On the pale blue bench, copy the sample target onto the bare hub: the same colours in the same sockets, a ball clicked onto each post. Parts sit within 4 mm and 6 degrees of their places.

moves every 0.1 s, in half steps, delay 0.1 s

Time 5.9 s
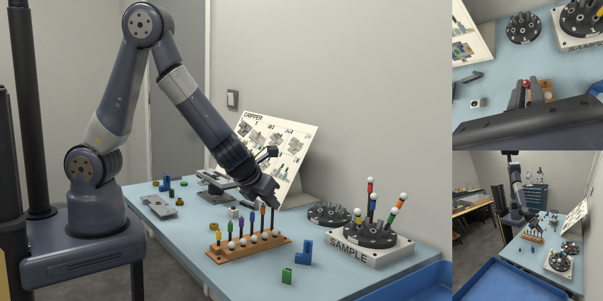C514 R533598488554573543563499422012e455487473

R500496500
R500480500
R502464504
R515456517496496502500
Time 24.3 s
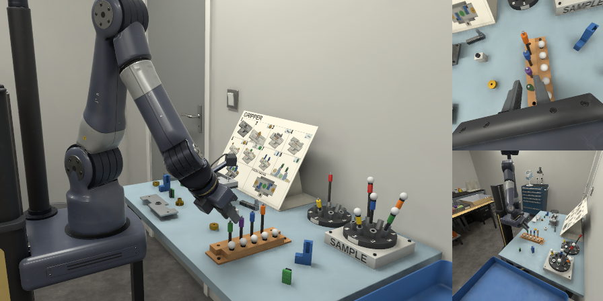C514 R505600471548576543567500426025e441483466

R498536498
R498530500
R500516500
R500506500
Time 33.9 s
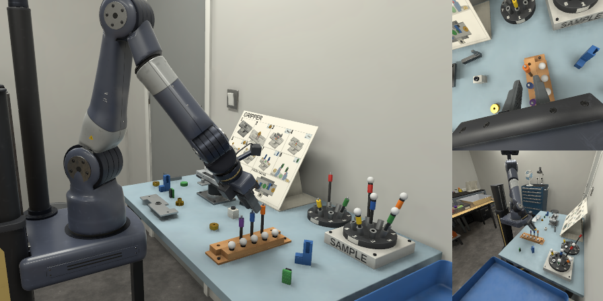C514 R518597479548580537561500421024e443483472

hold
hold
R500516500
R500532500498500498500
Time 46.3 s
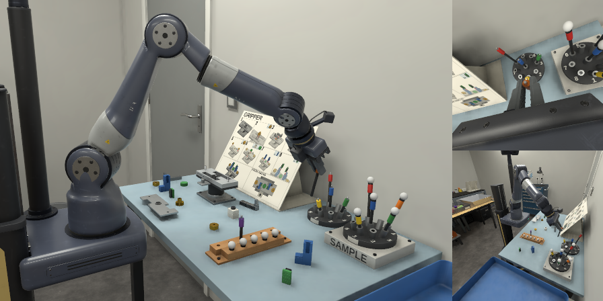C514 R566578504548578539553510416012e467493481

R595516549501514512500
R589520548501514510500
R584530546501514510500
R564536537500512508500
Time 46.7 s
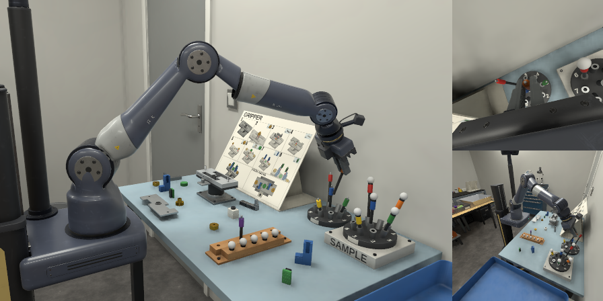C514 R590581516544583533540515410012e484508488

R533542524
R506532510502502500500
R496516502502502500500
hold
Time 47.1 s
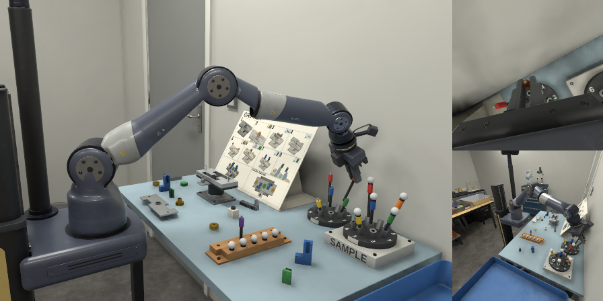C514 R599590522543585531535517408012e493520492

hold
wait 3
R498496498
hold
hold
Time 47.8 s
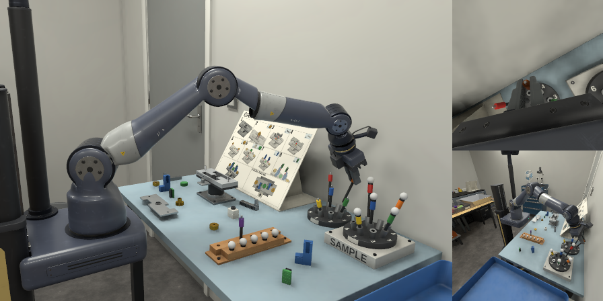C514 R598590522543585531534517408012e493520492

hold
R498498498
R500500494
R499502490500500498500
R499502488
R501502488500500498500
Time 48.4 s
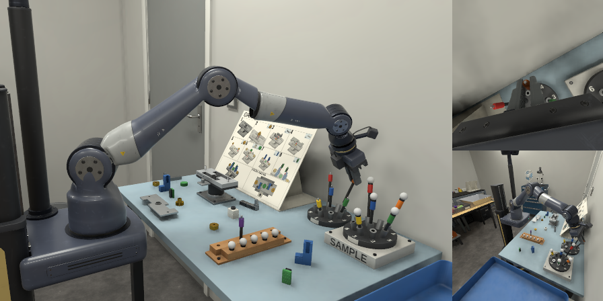C514 R599591520543585531534517408012e493520491

R501504488
R499504490
R498504492
R496506496
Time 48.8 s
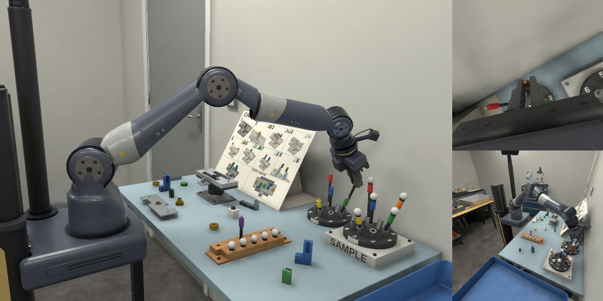C514 R599592518544584531534516408012e493521490

R496506500
R496506502
R494508500
R494510500
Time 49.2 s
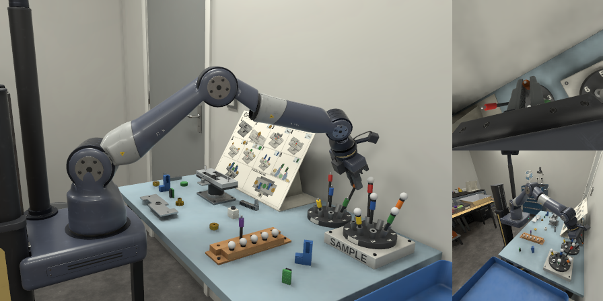C514 R599593518544584531534516408012e493521490

R494508500
R494508500
R494508500
R494510498
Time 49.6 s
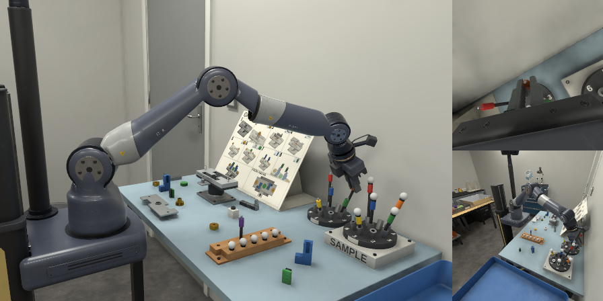C514 R598596518544584531534516408012e493521490

R494510498
R494506498
R496500498498500500500
hold
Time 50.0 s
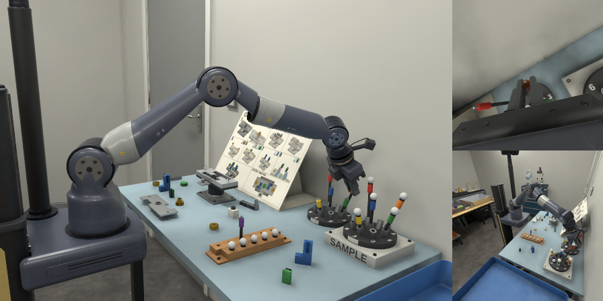C514 R597598518544584532534517408012e493521490

hold
R498498498500500500514
hold
hold
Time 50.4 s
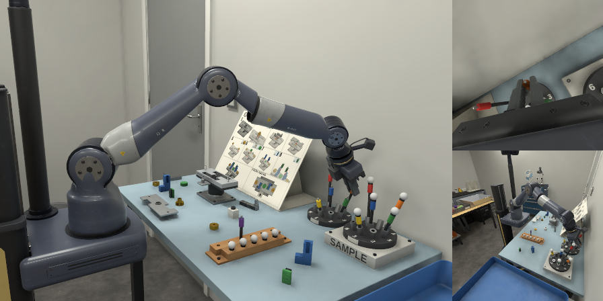C514 R597598518544584531534516407012e493520490

hold
hold
R502486500
R508468500
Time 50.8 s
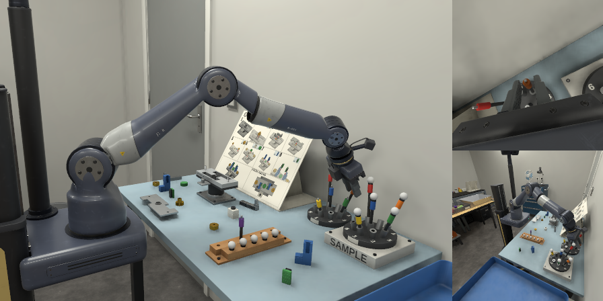C514 R597598518544584531534516407026e493520490

R495458488500496498500
R468460470500492496500
R442472457500488492500
R423492450500484492500
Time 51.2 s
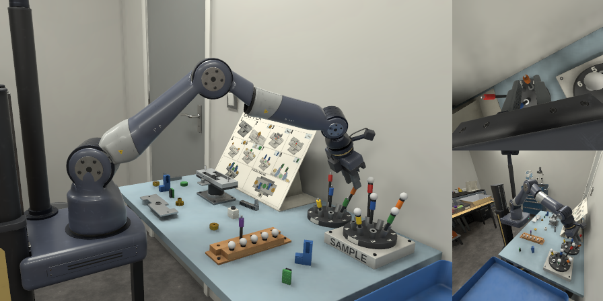C514 R595591515544584532537515408026e490516488

R415506448500484492500
R415510448500484492500
R411512448500484492500
R411514448500484492500
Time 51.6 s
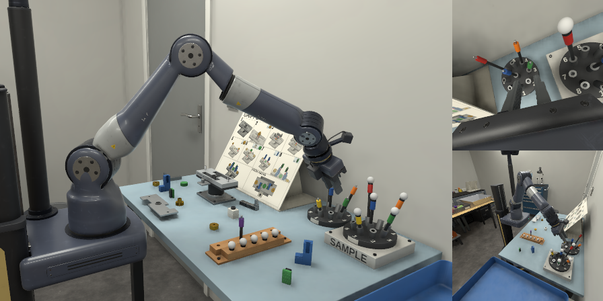C514 R575592503546580538550511414026e478502482

R413514450500484492500
R413514448500482492500
R411516448500482492500
R413516450500484492500
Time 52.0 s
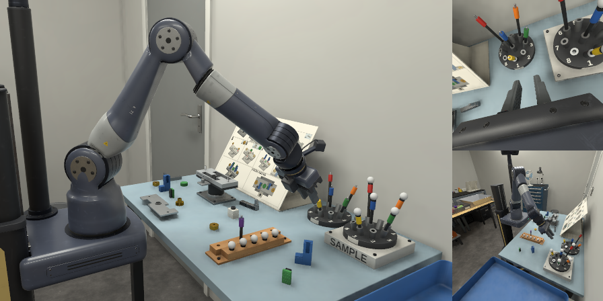C514 R558595493546578543560508420026e469495475

R413516450500484492500
R415518450500482492500
R417524452498484492500
R426530458498486492500
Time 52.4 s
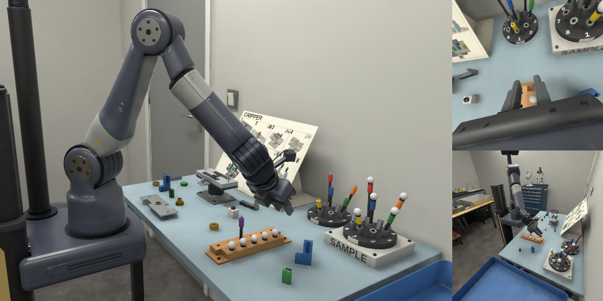C514 R539599482546575548570504428026e461491468

R444536469500488494500
R471538485
R488528497
R496512498
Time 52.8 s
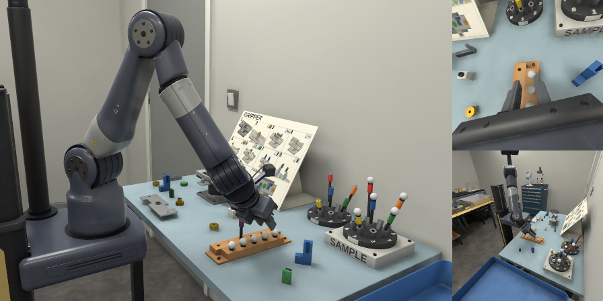C514 R527607475545573552575500434026e461492462

hold
hold
hold
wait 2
R502500502
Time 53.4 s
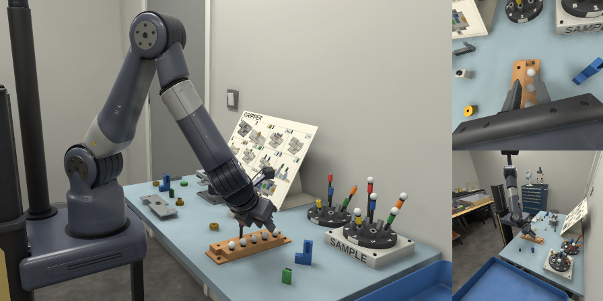C514 R527608475545573551575500434026e462493461

hold
hold
hold
R496510500
R496522498500500498500
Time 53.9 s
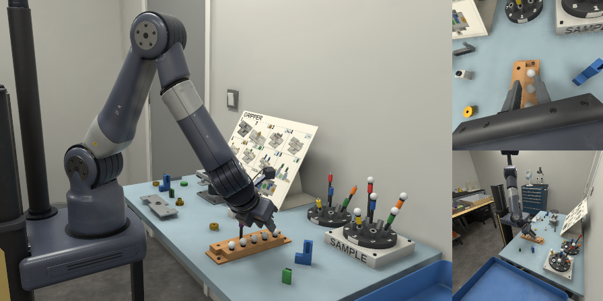C514 R527608475545573551575500434026e462493461

R498526498
R498522500
R498512500
R498504500
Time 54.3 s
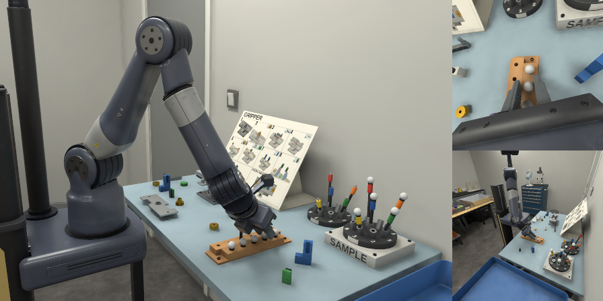C514 R527612475546573551575499434026e466496460

hold
hold
R500500500500500500474
hold
hold
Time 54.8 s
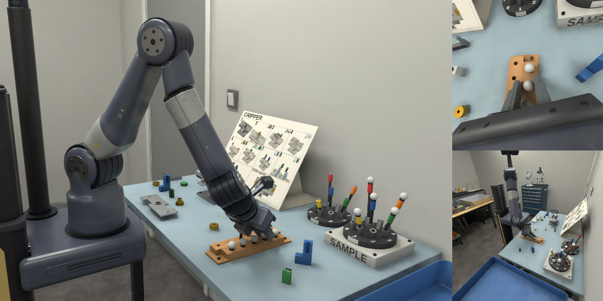C514 R527614475546573551575499434022e466496459

R498498500
R500488502
R506468504
R525454513500502502500
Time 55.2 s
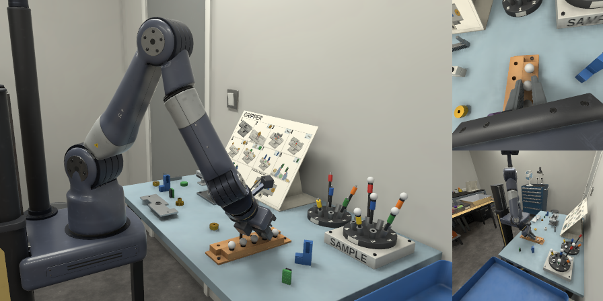C514 R527613475546573551575500434017e466496460

R549448528500508506500
R572452542499512510500
R585458548499512510500
R589464550501514510500
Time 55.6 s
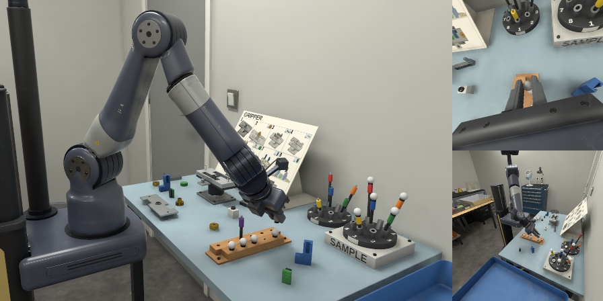C514 R537602480545575549572503430017e463492467

R589466550501516512500
R589468550501516512500
R591468551501516510500
R589470550501514510500
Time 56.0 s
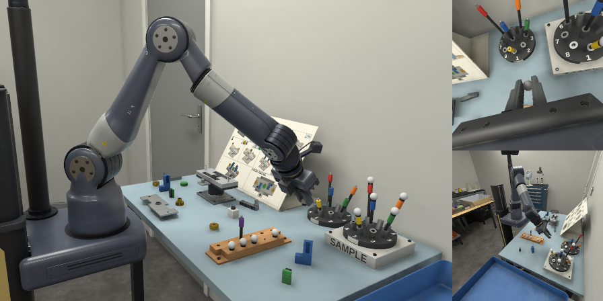C514 R557595491543579544563509423017e469495474

R589468550501514512500
R587470550501516512500
R589470552501516510500
R587476552501514510500
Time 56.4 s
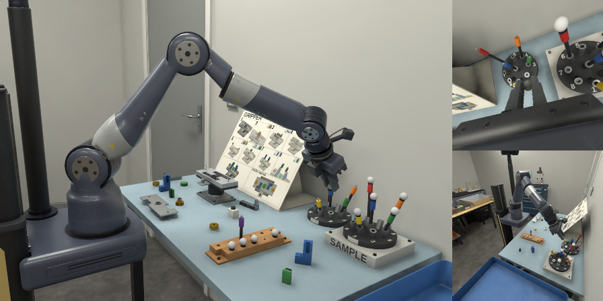C514 R575588501540583540555513417017e479503480

R585480552501514510500
R564494541500512508500
R533514526500508504500
R511518513
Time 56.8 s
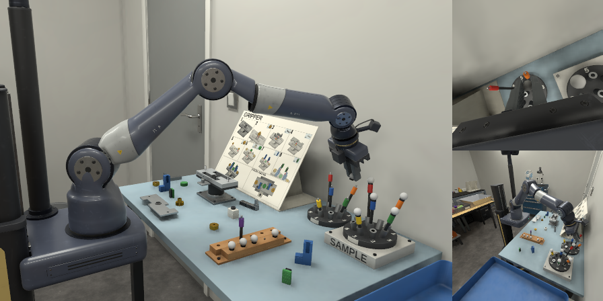C514 R594584512537586535544517412017e491518487

R500508504502502500500
hold
hold
hold
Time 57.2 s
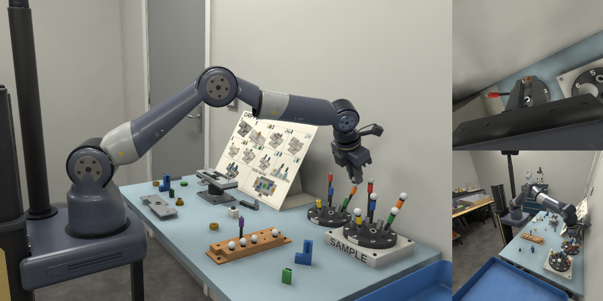C514 R596587515536586535541519411017e493520487

hold
hold
hold
R496496498
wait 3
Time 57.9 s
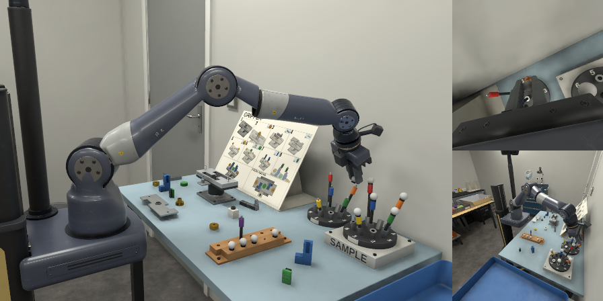C514 R596587514536586535541519411017e493520487

hold
R502500502
R506500506
R506502508500500502500
R506500506
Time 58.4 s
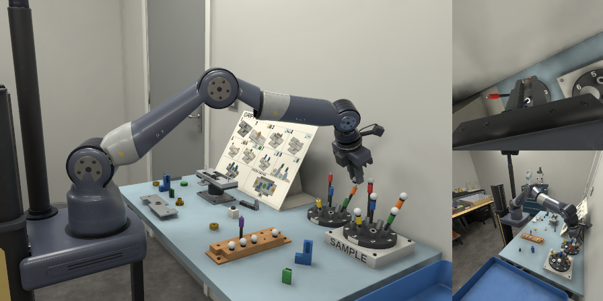C514 R597587515536587535541519411017e494521488

R506502504
R506502506
R506502506
R506502506
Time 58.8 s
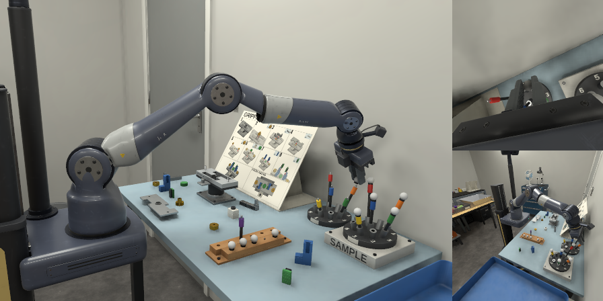C514 R599588517536587535541519411017e496525488

R504506504
R502504502
R498502500
R496504500
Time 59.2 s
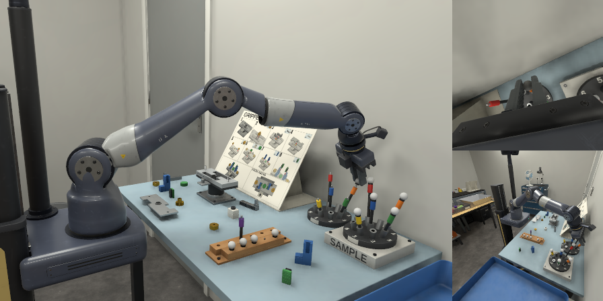C514 R601589518536587535541519411017e497527489

R494508500
R494510500
R494508500
R494508500
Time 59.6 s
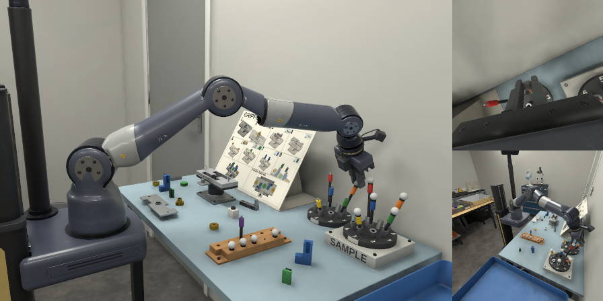C514 R600591518536587535541519411017e497526489

R494510500
R492516500
R490520501
R490524501
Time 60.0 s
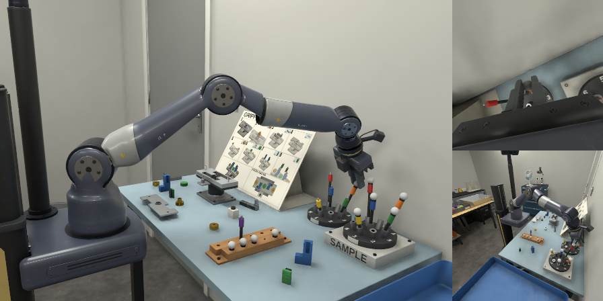C514 R600592518537586535541519411017e496525489

R490528503
R500500500500500502500
hold
hold
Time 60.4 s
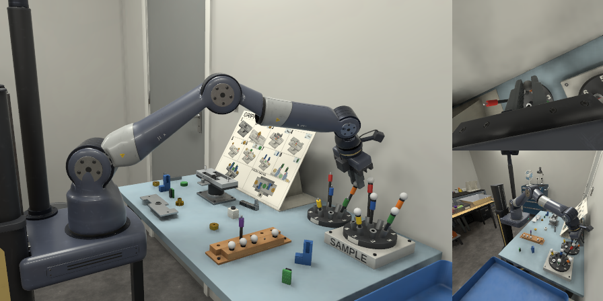C514 R599592518537586535541519411017e496525489

hold
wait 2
R498500500498500502510
R498500500498498502509
hold
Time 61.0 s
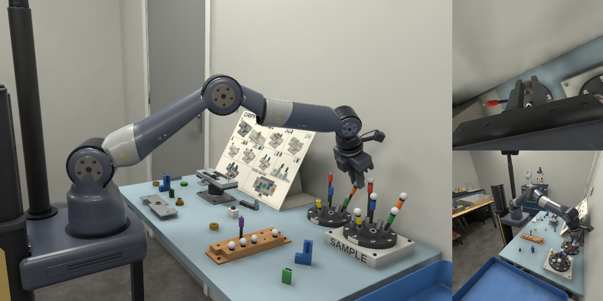C514 R600592518536587535540519411019e496526489

hold
R500490498
R504472496
R497462488502498498500
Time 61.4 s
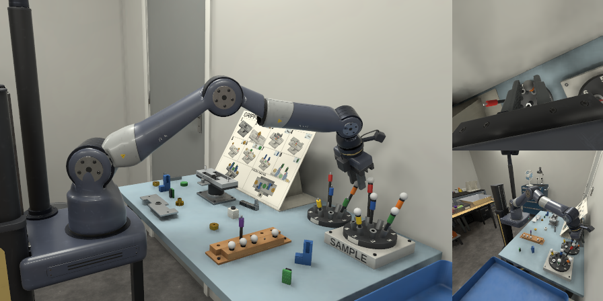C514 R600592518535587535541519411026e497526489

R466470470502488492500
R434486453503482488500
R413500448503480486500
R411514448501480486500
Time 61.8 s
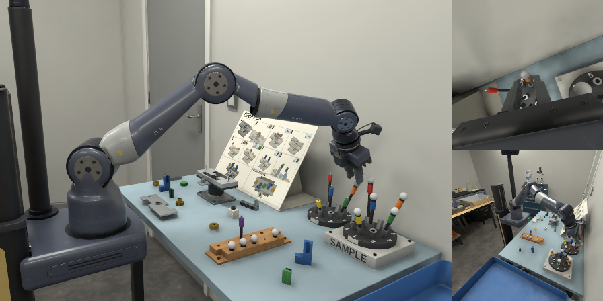C514 R595586513537585538547518414026e490516485

R411520450501478486500
R409522451503478488500
R409522450503478488500
R409522451501478488500
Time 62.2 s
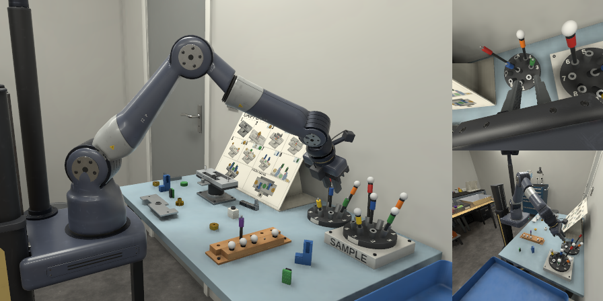C514 R573590501539579546563513424026e478502478

R411522450501480488500
R411524452503478488500
R411526452503478486500
R415528452501480486500
